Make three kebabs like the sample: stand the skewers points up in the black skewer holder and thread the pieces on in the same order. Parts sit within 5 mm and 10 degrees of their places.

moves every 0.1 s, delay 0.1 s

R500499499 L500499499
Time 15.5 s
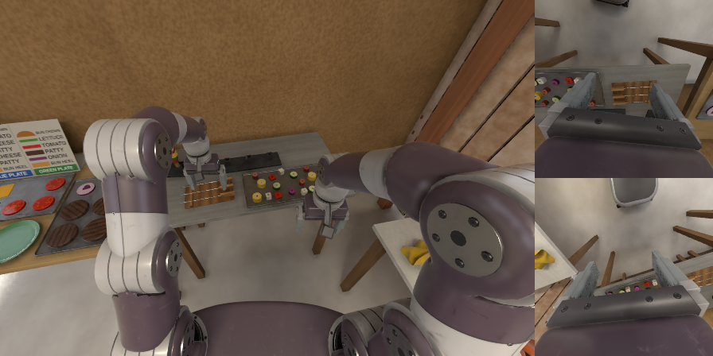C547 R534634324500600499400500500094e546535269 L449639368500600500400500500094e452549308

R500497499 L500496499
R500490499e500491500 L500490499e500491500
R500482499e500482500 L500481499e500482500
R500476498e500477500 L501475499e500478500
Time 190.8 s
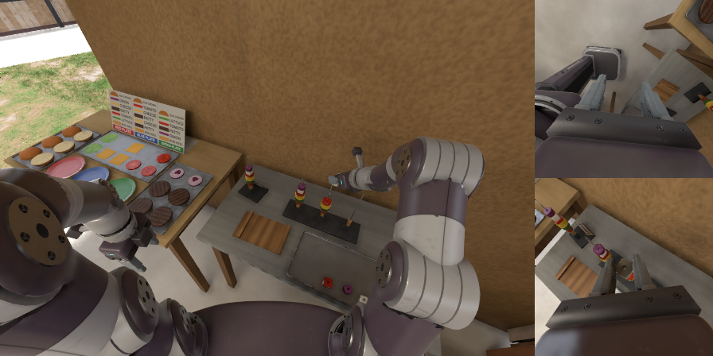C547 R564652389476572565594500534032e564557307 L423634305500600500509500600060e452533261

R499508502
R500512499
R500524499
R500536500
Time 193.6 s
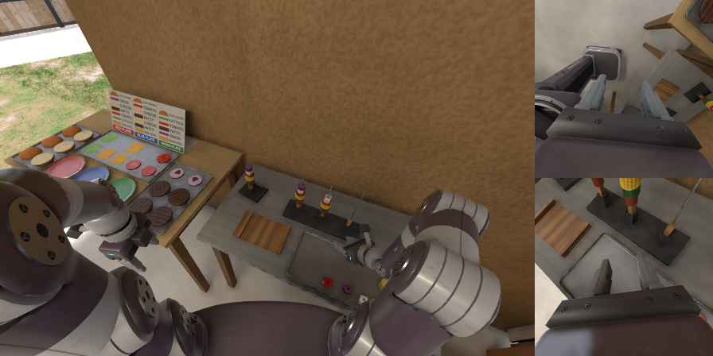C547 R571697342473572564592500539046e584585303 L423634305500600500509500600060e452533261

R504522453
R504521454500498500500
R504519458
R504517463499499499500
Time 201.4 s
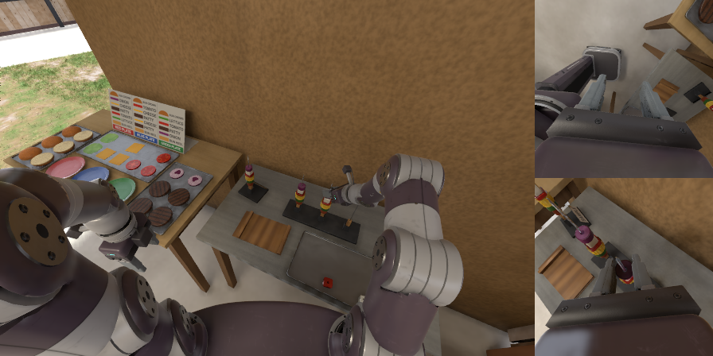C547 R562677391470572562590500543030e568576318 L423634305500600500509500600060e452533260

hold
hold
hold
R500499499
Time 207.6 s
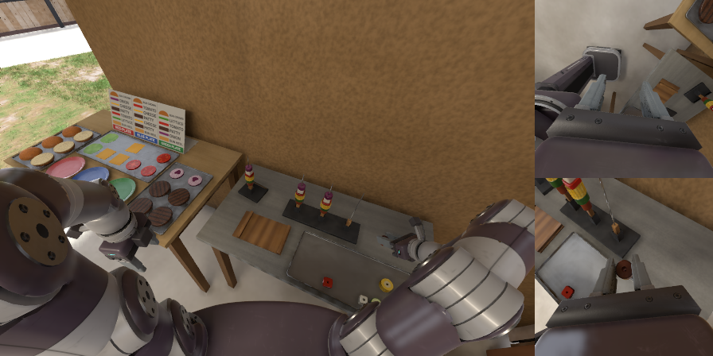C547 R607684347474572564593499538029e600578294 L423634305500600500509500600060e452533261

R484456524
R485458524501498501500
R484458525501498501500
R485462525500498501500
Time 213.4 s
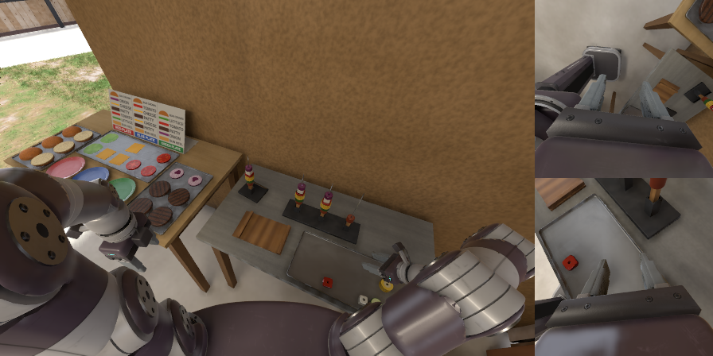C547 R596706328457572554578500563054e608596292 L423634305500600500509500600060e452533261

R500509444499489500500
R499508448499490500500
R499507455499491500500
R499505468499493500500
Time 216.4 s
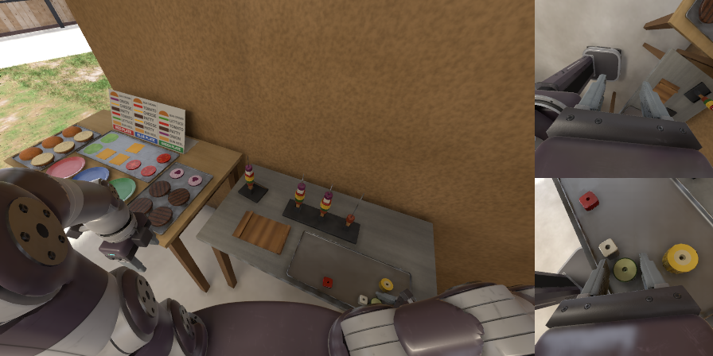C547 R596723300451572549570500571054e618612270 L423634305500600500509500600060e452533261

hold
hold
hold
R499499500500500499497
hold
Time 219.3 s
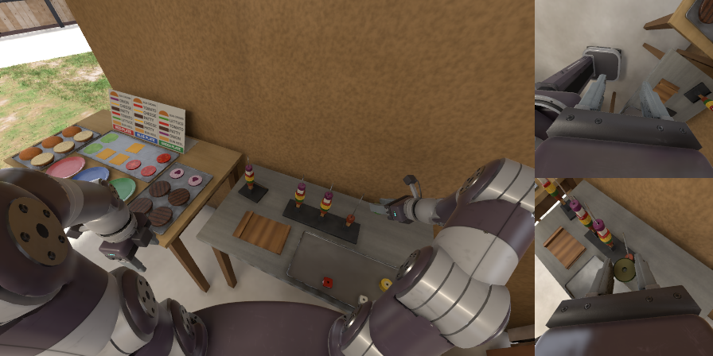C547 R596656363470572562590501543038e585559296 L423634305500600500509500600060e452533261

R496490512
R498495505
hold
hold
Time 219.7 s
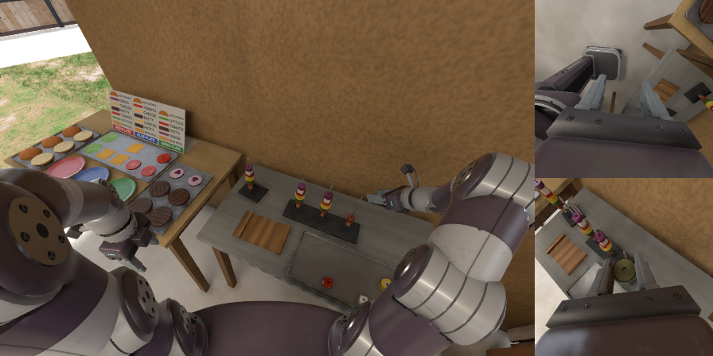C547 R594652368470572563591501543038e582558297 L423634305500600500509500600060e452533261

R499499498
hold
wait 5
R500499498
hold
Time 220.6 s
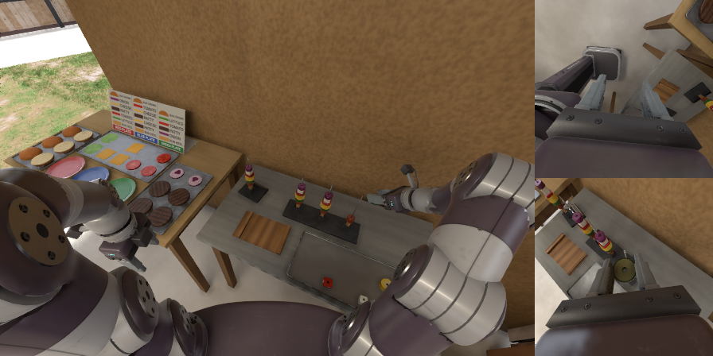C547 R594652368470572563590500543038e582558297 L423634305500600500509500600060e452533261

hold
hold
R497499506
R493499513
R490499520
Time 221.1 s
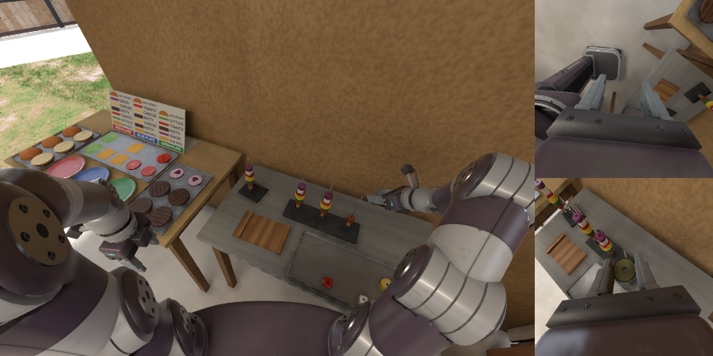C547 R594652370470572563590500543038e581558299 L423634305500600500509500600060e452533261

R489499523
R490502519
R494504512
R497507504
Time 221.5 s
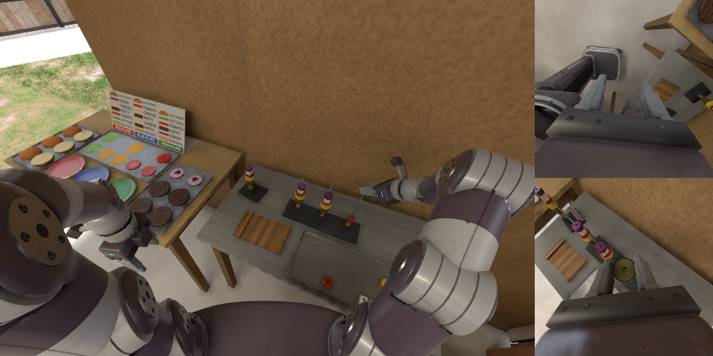C547 R590653378470572562590501543038e580561303 L423634305500600500509500600060e452533261

R500512500501501499500
R500524499
R500537499
R500546500
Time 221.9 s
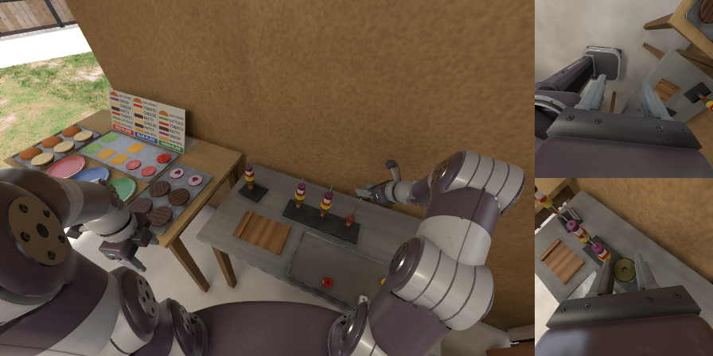C547 R589660379471572563591500542038e581564306 L423634305500600500509500600060e452533261

R501553499
R501554499
R500553499
R500544499
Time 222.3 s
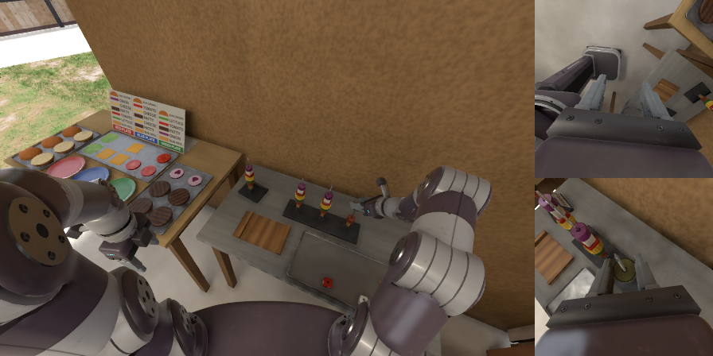C547 R589682379471572563591500542038e586580312 L423634305500600500509500600060e452533261

R500533498
R500518498
R500506499500500500519
hold
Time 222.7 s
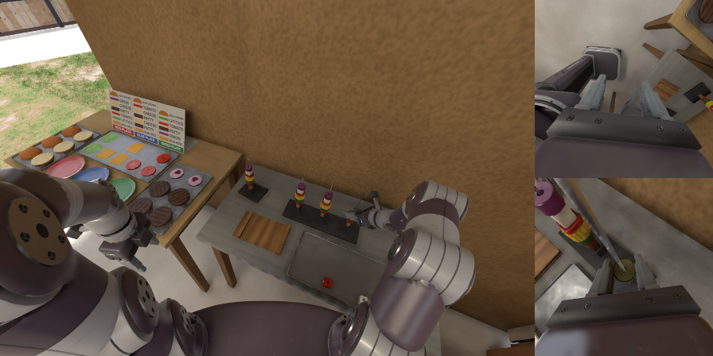C547 R589697378471572563591500542038e588593315 L423634305500600500509500600060e452533261

R499499499
hold
R500499498
R502498495
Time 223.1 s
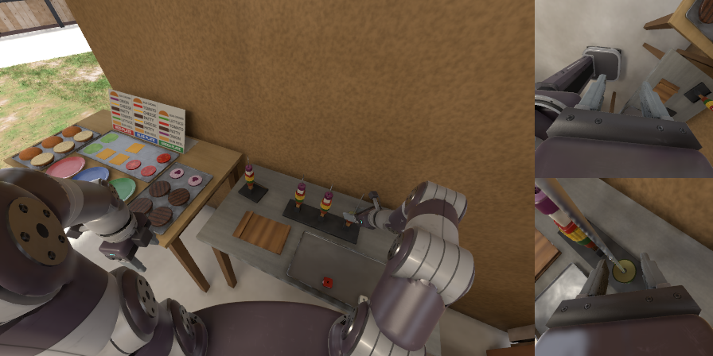C547 R589697379471572563591500542057e588593316 L423634305500600500509500600060e452533261

R504497489
R508496480
R512496470
R516500461
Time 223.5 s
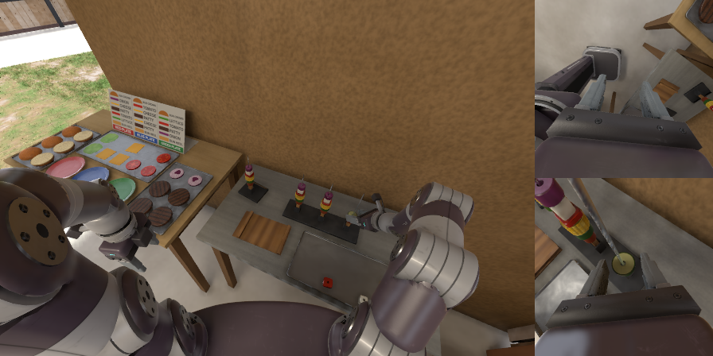C547 R592696374471572563591500542057e590592313 L423634305500600500509500600060e452533261

R518504455
R518509451
R516513449500500500500
R517515449
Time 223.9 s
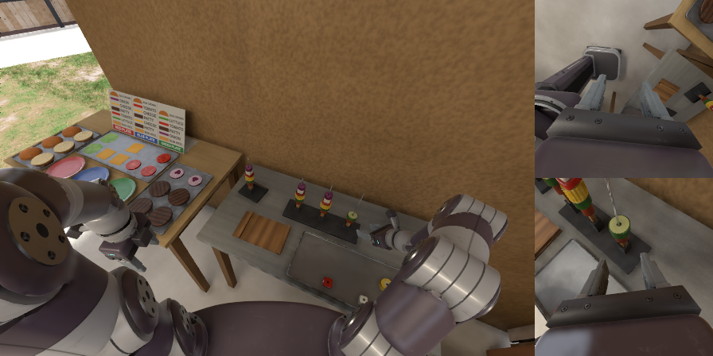C547 R599698356471572563591500542057e598591303 L423634305500600500509500600060e452533261

R516516449
R516516449
R516515450499500499500
R515514454
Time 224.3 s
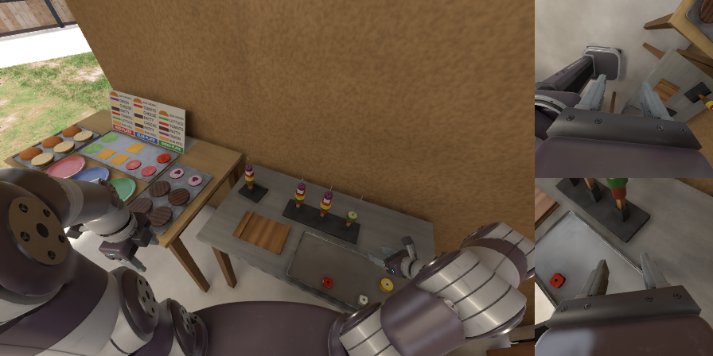C547 R606704335470571563591500542057e608596289 L423634305500600500509500600060e452533261

R512513460
R508509471
R505505483
R502502492
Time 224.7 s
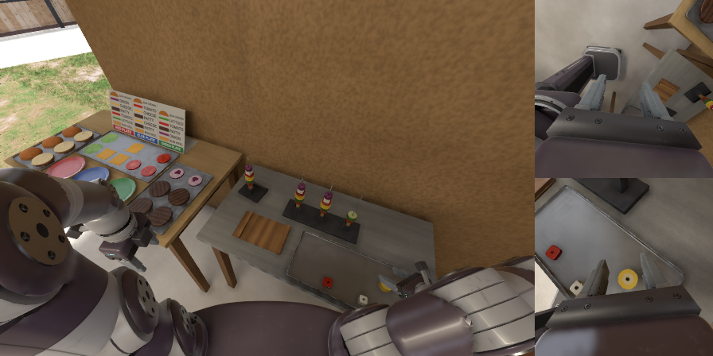C547 R611709319471572564591499542057e613600277 L423634305500600500509500600060e452533261

hold
hold
hold
hold
hold
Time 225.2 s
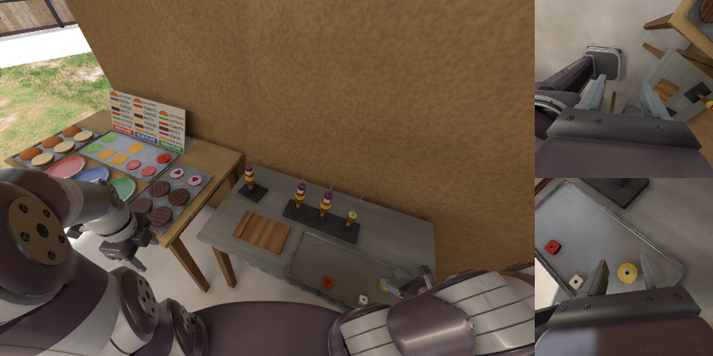C547 R612710317471572563591500542057e614601276 L423634305500600500509500600060e452533261

hold
R499500501
hold
R500499500
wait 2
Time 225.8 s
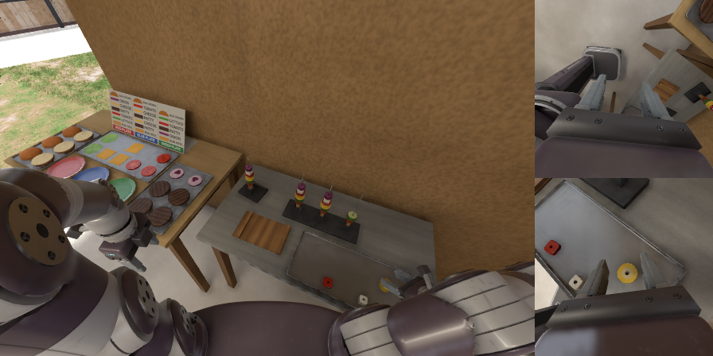C547 R612710317471572563591500542057e614601276 L423634305500600500509500600060e452533261

R499506499
R499514499
R500521499
R500525499
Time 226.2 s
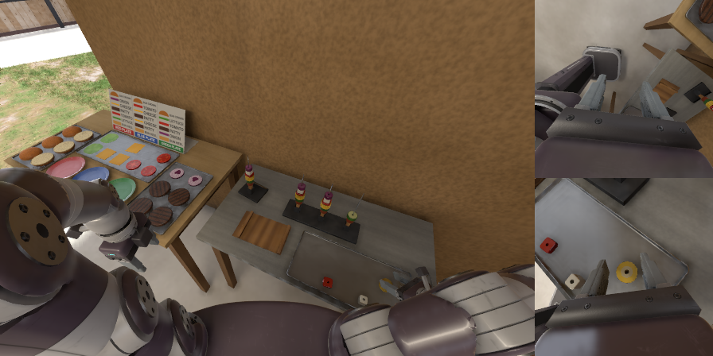C547 R612714317471572563591500542057e615604276 L423634305500600500509500600060e452533261

R499520499
R499511499
R499504500
R499501500500500500500
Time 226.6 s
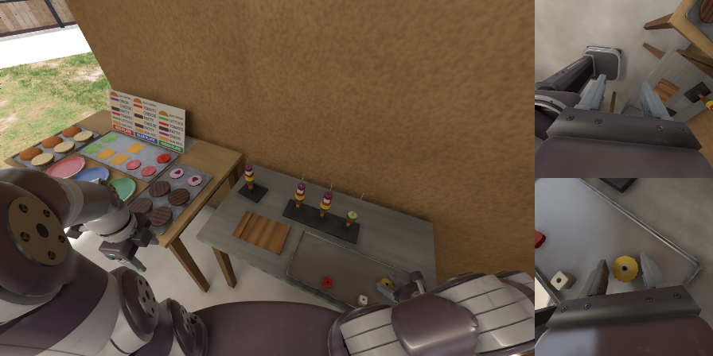C547 R612722316471572563591500542057e616612276 L423634305500600500509500600060e452533261

hold
hold
R500499500500500500481
hold
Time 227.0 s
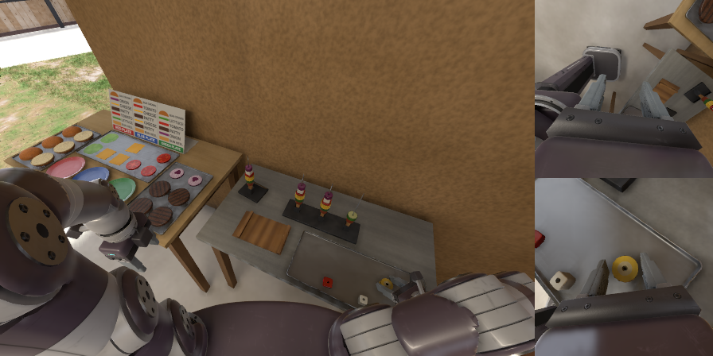C547 R612722316471572563591500542057e616612276 L423634305500600500509500600060e452533261

hold
hold
hold
R499494500500500500497
R499488500
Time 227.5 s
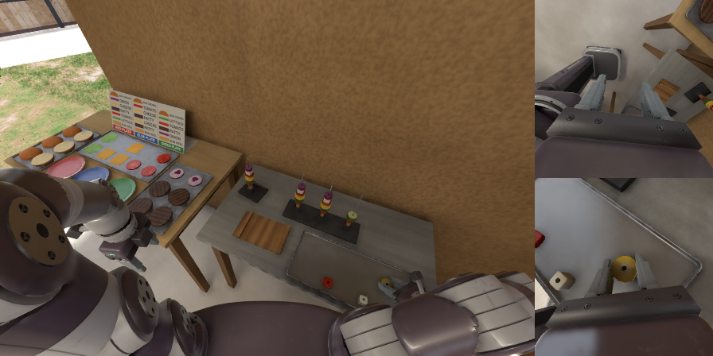C547 R612722317470572563591500542040e616612276 L423634305500600500509500600060e452533261

R498477503
R496468508
R493461515
R490457522
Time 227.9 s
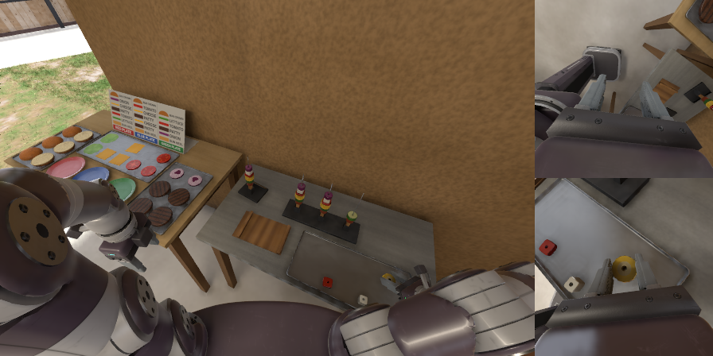C547 R611712319471572563591500542040e614604277 L423634305500600500509500600060e452533261

R489456529e486459521 Le500500500
R488457533
R488457534
R487457534
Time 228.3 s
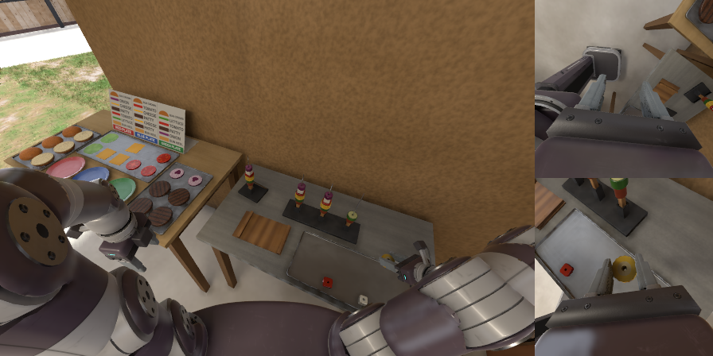C547 R607693331471573562591500542040e608587285 L423634305500600500509500600060e452533261

R487456533
R487457533
R488457534
R488458533
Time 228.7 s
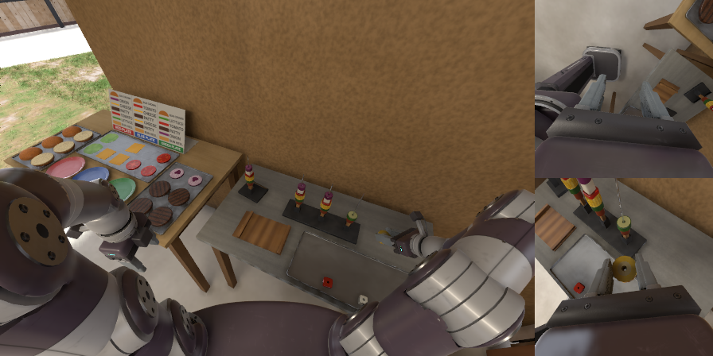C547 R602675346471573562591500542040e597572292 L423634305500600500509500600060e452533261

R488458533
R487459532
R488465530
R489472526
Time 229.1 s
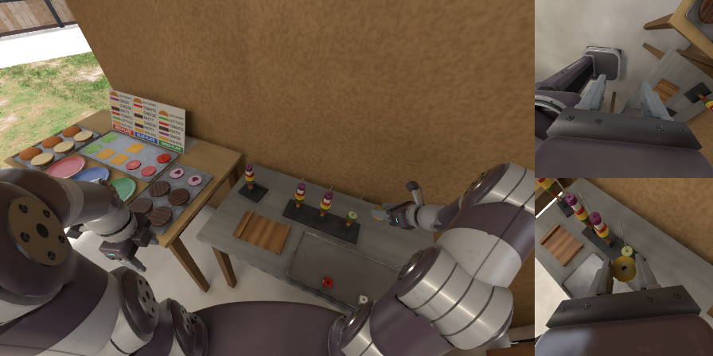C547 R597658360471573563591500542040e586561295 L423634305500600500509500600060e452533261

R492481519
R495488511
R497495504
R499498501
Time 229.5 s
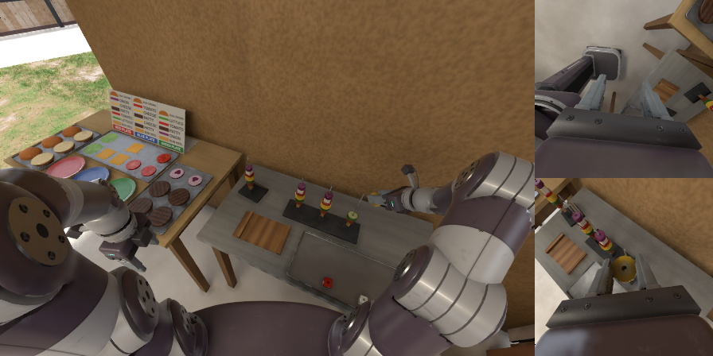C547 R594651367471572563591500542040e582557296 L423634305500600500509500600060e452533261

hold
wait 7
R500499498
hold
hold
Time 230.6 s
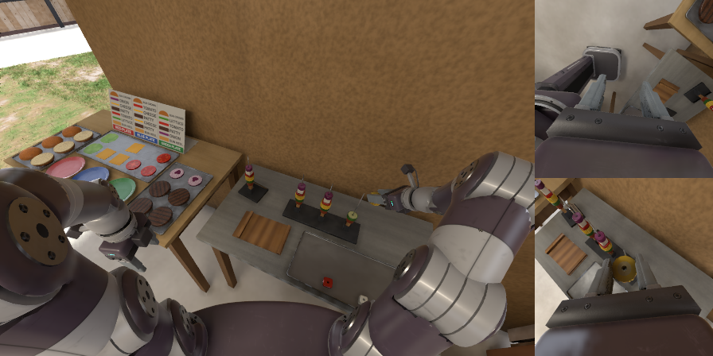C547 R594652367471572563591500542040e582557296 L423634305500600500509500600060e452533261

hold
R496499505
R493499512
R491499519
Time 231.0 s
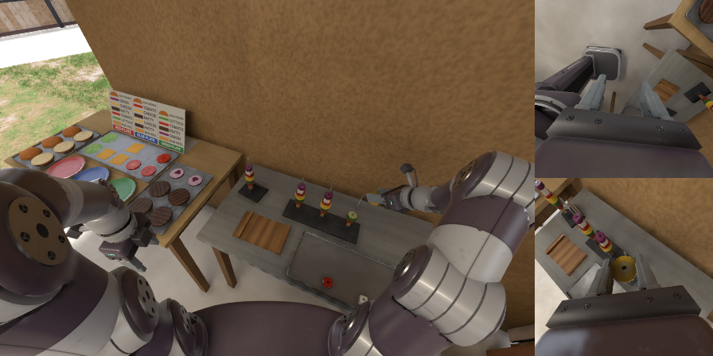C547 R593652369471572563591500542040e581557297 L423634305500600500509500600060e452533261

R489499523
R491501519
R494503512
R497506505
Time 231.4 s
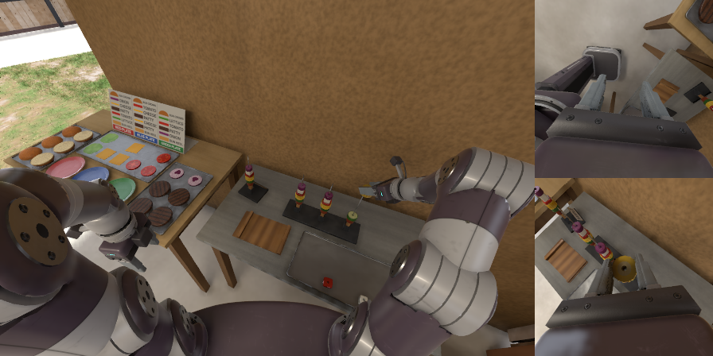C547 R590652377471572563591500542040e580559302 L423634305500600500509500600060e452533261

R499510500
R500519499
R500529499
R500541499
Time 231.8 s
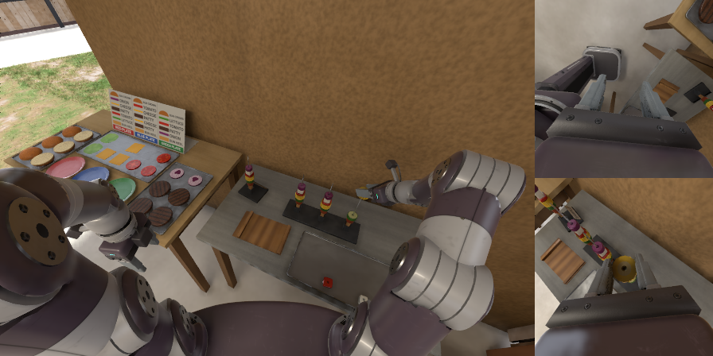C547 R589659379471572563591500542040e581563305 L423634305500600500509500600060e452533261

R500549499
R500552499
R500549499501500500500
R500541499
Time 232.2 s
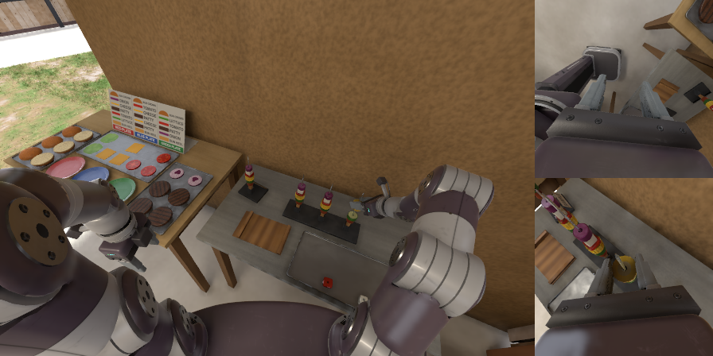C547 R589680378470572562590500543040e585577311 L423634305500600500509500600060e452533261

R500530499
R500515499
R500505498
R500500498
